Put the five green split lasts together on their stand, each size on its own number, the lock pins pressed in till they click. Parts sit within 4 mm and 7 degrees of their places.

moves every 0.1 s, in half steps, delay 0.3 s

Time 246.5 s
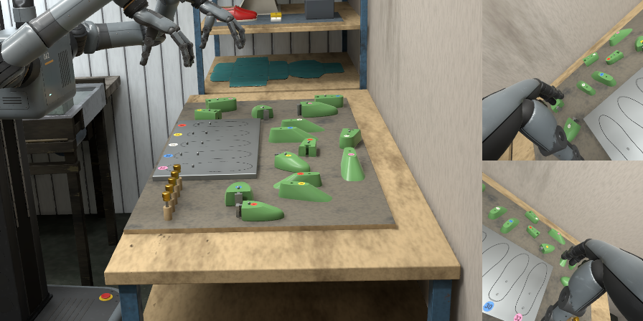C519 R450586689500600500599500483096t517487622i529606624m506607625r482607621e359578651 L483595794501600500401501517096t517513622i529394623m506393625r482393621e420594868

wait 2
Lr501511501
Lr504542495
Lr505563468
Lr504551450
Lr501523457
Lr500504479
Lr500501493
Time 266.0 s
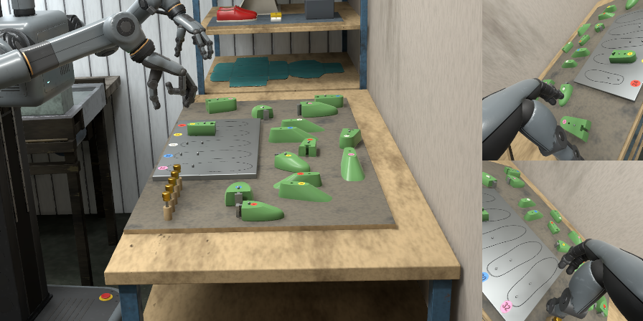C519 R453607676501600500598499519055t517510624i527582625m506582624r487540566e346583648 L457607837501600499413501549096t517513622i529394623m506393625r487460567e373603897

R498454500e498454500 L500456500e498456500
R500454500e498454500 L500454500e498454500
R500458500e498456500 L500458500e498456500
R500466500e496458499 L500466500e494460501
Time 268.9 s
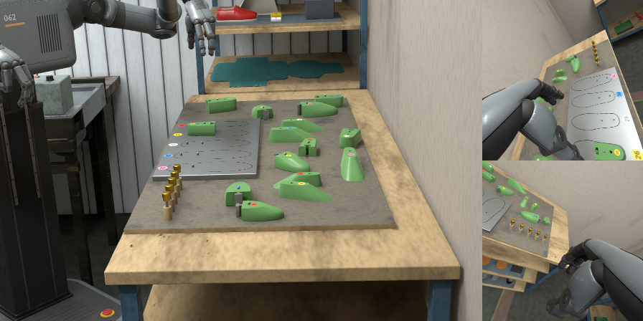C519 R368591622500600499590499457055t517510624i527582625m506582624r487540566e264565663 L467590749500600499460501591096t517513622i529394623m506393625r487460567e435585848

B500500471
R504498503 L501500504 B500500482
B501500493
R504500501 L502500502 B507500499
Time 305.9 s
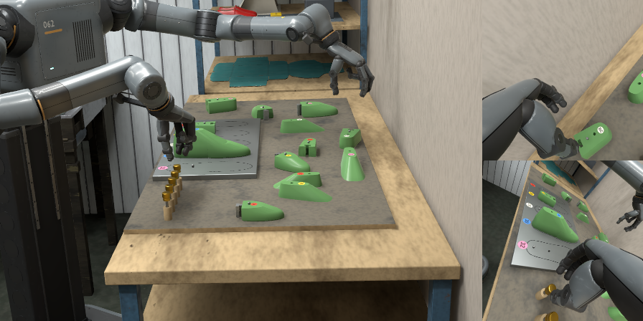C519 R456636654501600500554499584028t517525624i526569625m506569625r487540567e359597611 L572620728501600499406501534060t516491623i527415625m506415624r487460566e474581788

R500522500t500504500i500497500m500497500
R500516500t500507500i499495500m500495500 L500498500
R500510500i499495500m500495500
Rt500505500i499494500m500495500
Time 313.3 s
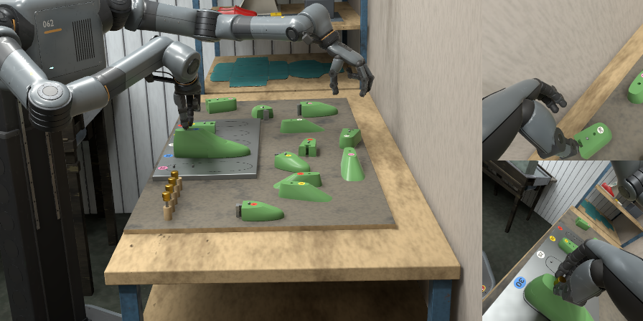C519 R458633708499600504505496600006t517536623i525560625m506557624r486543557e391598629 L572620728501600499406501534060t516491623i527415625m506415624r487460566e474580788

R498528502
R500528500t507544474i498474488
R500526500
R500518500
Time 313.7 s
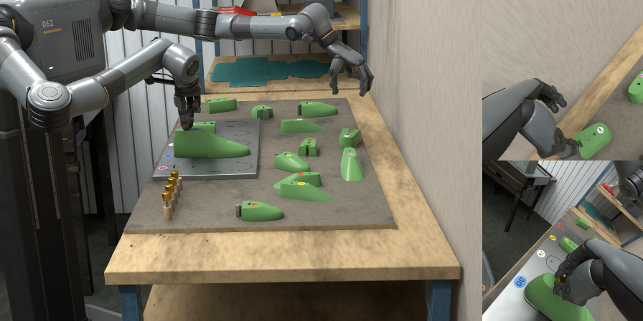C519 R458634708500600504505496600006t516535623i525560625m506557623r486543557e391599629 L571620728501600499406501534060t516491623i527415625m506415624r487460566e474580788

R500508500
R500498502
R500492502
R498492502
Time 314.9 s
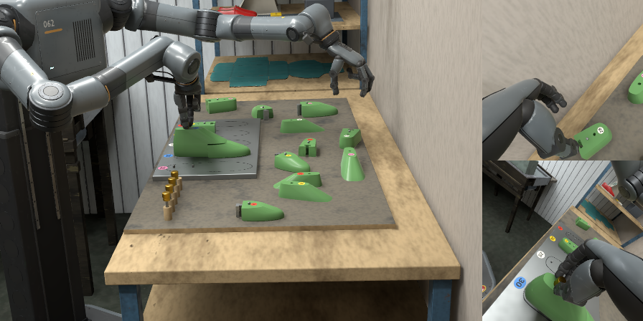C519 R458633708498600504505496600006t516536623i525560626m506557624r486543557e391598629 L572620728501600499406501534060t516491623i527415625m506415624r487460566e474580788

R500502502t500499500i500501500m500501500 L480498566500474500500i500497500
R500500502i500501500 L470500592500462500500
R500498502t500499500i500502500m500502500 L459500609500454500500
Rt500499500i500502500m500502500 L454500614500450500500e455472584
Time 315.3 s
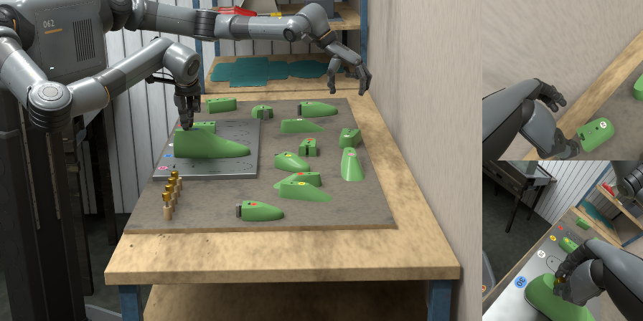C519 R458633708498600504505496600008t516535624i525561626m506558625r486543557e391598629 L570620733501600499404501526064t516494624i527413625m506412624r487460566e473580791

R498496500t500496499i500505499m500506499r500499501 L448498613502448500500
R498490500t500493499i501505499m500509500r500499505 L444498611502448500500
R498482498t501494499m500506500r500497507 L441498608500448502500
R496462487500504498500t501497500i500501500r500498507 L435500605500448502500
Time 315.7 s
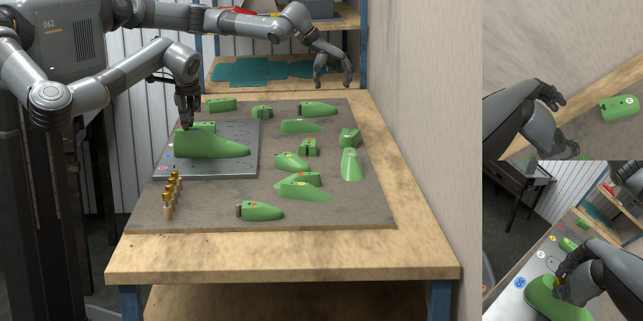C519 R458633708498600504505496600014t516531624i525563626m506560625r486543557e391598629 L562621757501600499400501493066t516494623i527412625m506412624r487460566e464577809

R496446475500510498500t501500500r500499505 L434500597502450502500
R492456462500516500500m500499500 L444502574502460502500e463426527
R491478454500518502500t500501500 L458504552500470500500e476428510
R491488452500518500500r500500501 L465504543500474500500e483410495
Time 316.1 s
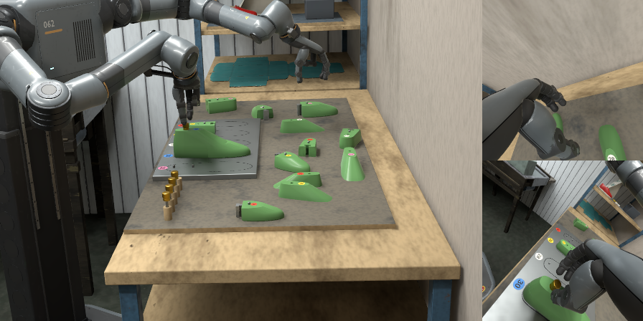C519 R458625706500600504509496600025t517526623i525567625m506567624r487540565e390596626 L547621783501600499413501451066t516494623i527412625m506412624r487460566e450563825

R491488452500520500500 L465506541502476502500e493370465
R486492431498530500500 L450514551502470502500e495356439
R480496396498542500500 L430522574500456502500e487380439
R473500374500552500500 L416524588500448500500
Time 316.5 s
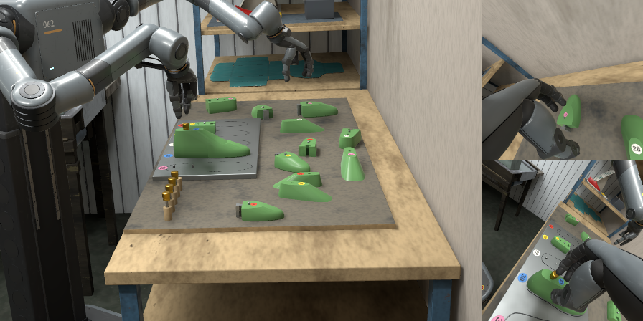C519 R456622697500600504521496598023t517527623i525567625m506566624r487540566e385595621 L540622792502600499423501436066t516494623i527412625m506412624r487460566e447549826

R472500370500554502500 L408526587500448500500
R473500372498554502500 L404532582500448500500
R475500373498554502500 L405534578500446500500
R475502373498554502500 L402536574502448500500e492478485
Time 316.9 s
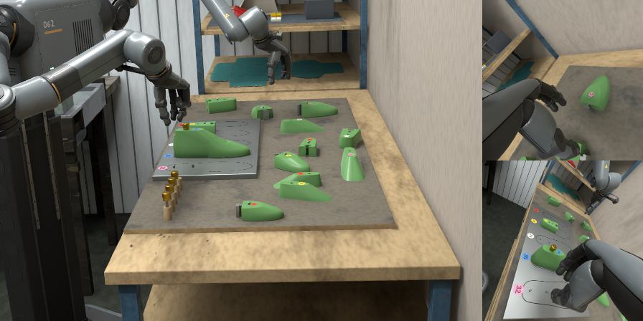C519 R450621671501600503555497583023t517527623i525567625m506566624r487540567e361594610 L522627810501600499451500413066t516494623i527412625m506412624r487460566e443521813

R474502368498554502500 L396534569502448502500e488486496
R473500370498554500500 L393532562502450502500e485494506
R473500372498554500500 L396532557500452500500
R473500370498554502500 L408532548500458500500
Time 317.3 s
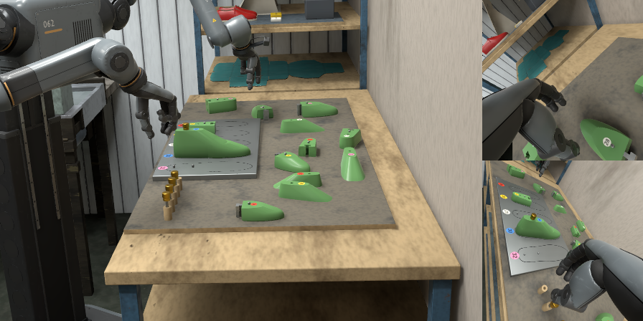C519 R446621647501600502581498559023t517527623i525567625m506566624r487540567e345590607 L504634825502600500484500401066t516494623i527412625m506412624r487460566e441517810

R475500371500554502500 L429528538500468502500
R477502371500554502500e459468504 L454522521500480502500
R477502375500552502500 L478512511502490500500
R479500389498544502500 L491504505
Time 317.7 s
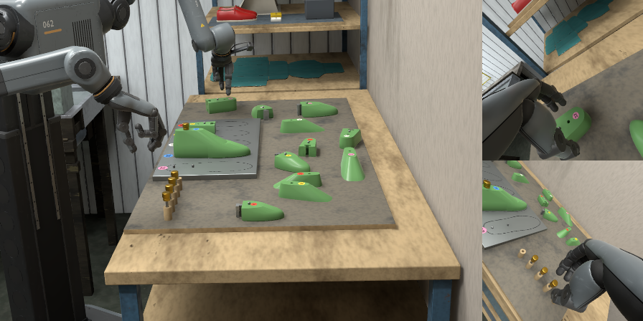C519 R439621616502600501599498517023t517527623i525567625m506566624r487540567e326582607 L481642837501600499519499402066t516494623i527412625m506412624r487460566e439516811

R483500414498536502500
R488500446498524500500 L500500500
R494500471498512500500
hold
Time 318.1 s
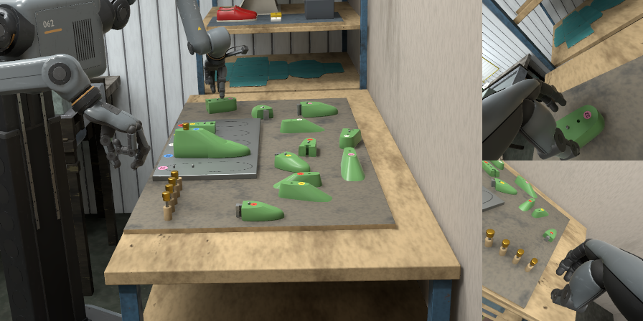C519 R434621592501600500599499484023t517527623i525567625m506566624r487540567e321578607 L478643838501600500524500403066t516494623i527412625m506412624r487460566e439517811

hold
R500500500500500500500
R500500500
L500502500
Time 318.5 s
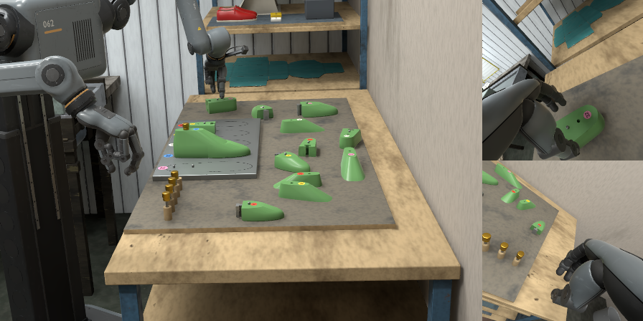C519 R434621588501600500598499478023t517527623i525567625m506566624r487540567e321577607 L478643838501600500524500403066t516494623i527412625m506412624r487460566e439517811

L502512500
L502522502498502500500
L502532502
L502536502
L502534500
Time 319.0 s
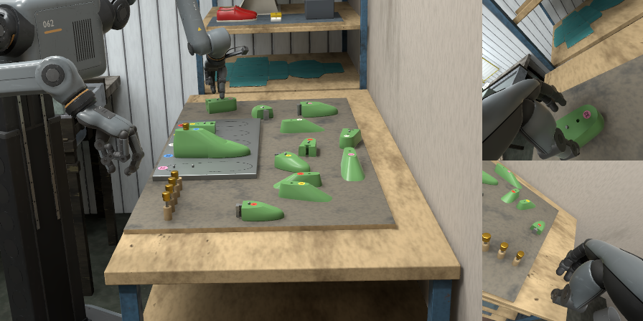C519 R434621588501600500598499478023t517527623i525567625m506566624r487540567e321577607 L478644838501600500524500403066t516494623i527412625m506412624r487460566e440518812

L500528500t500496500i500503500m500504500
L498518500t500494500i500504500m500505500
L500510500i500504500m500505500
Lt500495500i500504500m500505500
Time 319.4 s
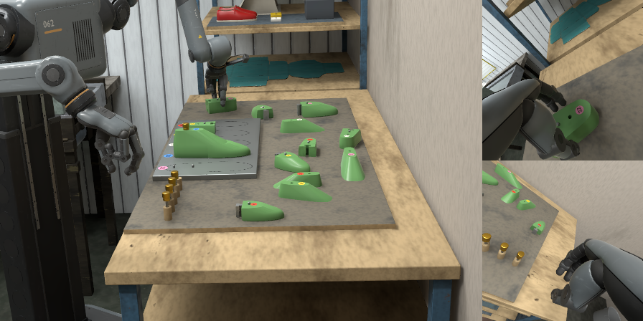C519 R434621589501600500598499478023t517527623i525567625m506566624r487540567e321577607 L479652839501600499523499403066t516494623i527412625m506412624r487460566e442523816

Lt500496500i500504500m500505500
Lt500496500i500505500m500505500
Lt500501500i500505500m500499500
Li500505500
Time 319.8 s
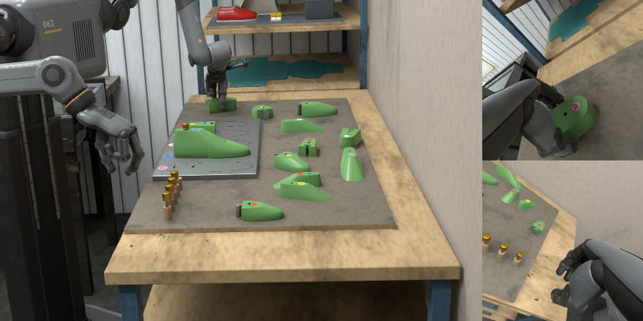C519 R434621589501600500598499478023t517527623i525567625m506566624r487540567e321577607 L479654839501600499523499403055t516488624i527416625m506418624r487460566e442526818

Lt501500500i500501500m500501500
Lt501491499i500503499m500505499r500500499
Lt501483498i500506499m500508498r500500497
Lt501480497i499508499m500509498
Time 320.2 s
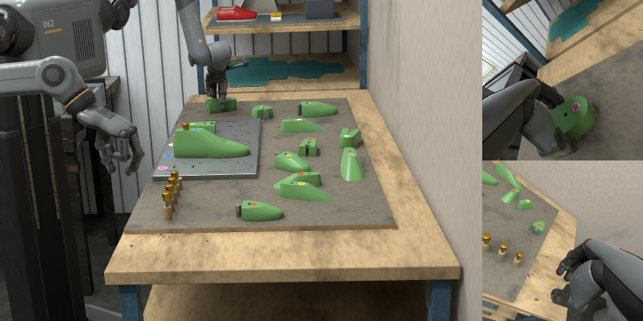C519 R434621589501600500598499478023t517527623i525567625m506566624r487540567e321577607 L479654839501600499523499403052t516489624i526421625m506418625r487460566e442526818

L500500500r500500497
L500498498t501481497i499510499m500510498r500500497
L503490492r500500497
L513476482500504500500r500500497
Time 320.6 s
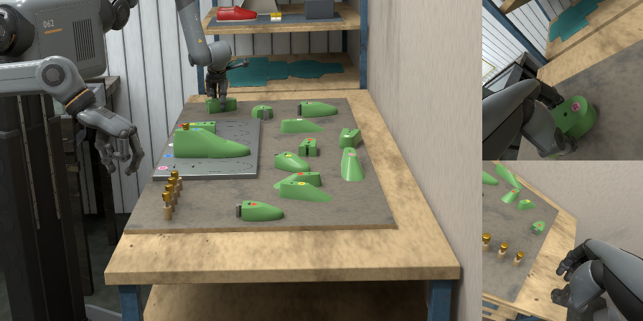C519 R434621589501600500598499478023t517527623i525567625m506566624r487540567e321577607 L479654839501600499523499403049t517486623i526422624m506420624r487460564e442526818

L528448464500508500500
L541426444500512500500r500499497
L553412421500516500500
L556416410500520502500
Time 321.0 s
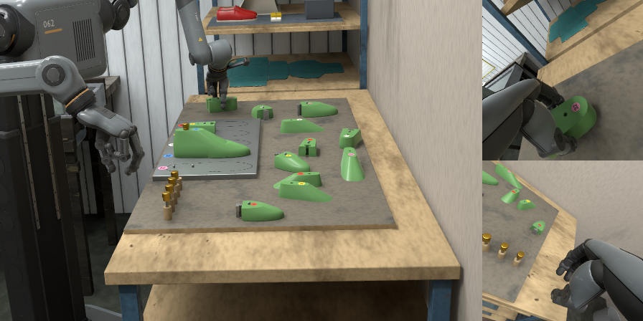C519 R434621589501600499598499478023t517527623i525567625m506566624r487540567e321577607 L480652837501600499522499402048t516486623i526422625m506420624r487460560e442524817

L557438406500524502500r500499499
L553464405500528500500
L551486407500530500500
L545496408500532500500
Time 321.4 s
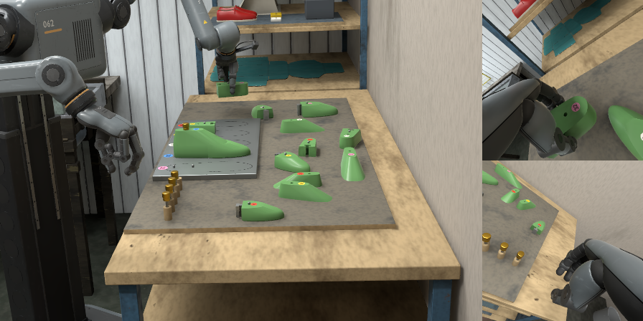C519 R434621588501600500598499478023t517527623i525567625m506566624r487540567e321577607 L492633819501600499508499400048t516486623i526422625m506420624r487459558e438516812

L539500407500534500500
L533500406498536500500
L526502409498540500500
L522500410498542500500
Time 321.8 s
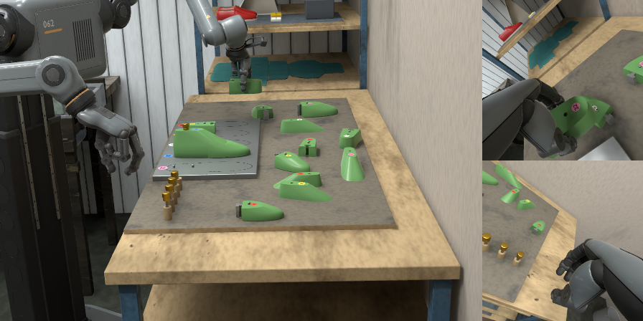C519 R434621589501600500598499478023t517527623i525567625m506566624r487540567e321577607 L501630801501600500488500401048t516486623i526422625m506420624r487458557e442523816

L516500411500542500500
L512500411500546500500
L506500410498548500500
L500498409498550500500
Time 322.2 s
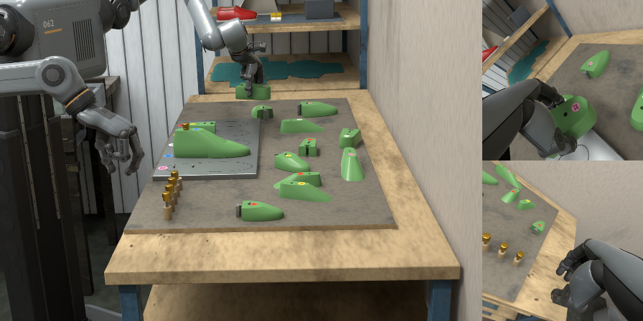C519 R434621588501600500598499478023t517527623i525567625m506566624r487540567e321577607 L507630781500600500460500408048t516486623i526422625m506420624r487458557e447542823

L494500410498554500500
L489500413500556500500
L485500415500558500500
L479500414498560500500t503481498r500499499
